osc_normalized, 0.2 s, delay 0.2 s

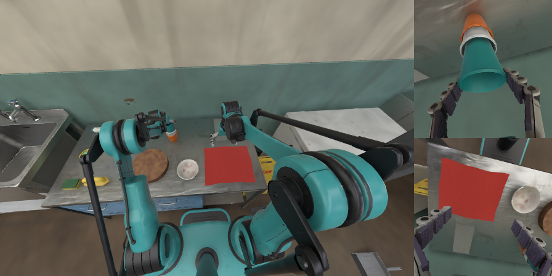R 464 -133 329, 0 0 -100, 0 100 0, 116. L 764 229 212, 57 -5 -82, 9 100 1, 81. Camera 48 -5 973, 58 -4 -81, -7 -100 0

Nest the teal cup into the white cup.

[0.000, 0.000, 0.000, 0.000, 0.000, 0.000, -1.00, -0.002, 0.001, -0.067, 0.000, 0.000, 0.000, -0.31]
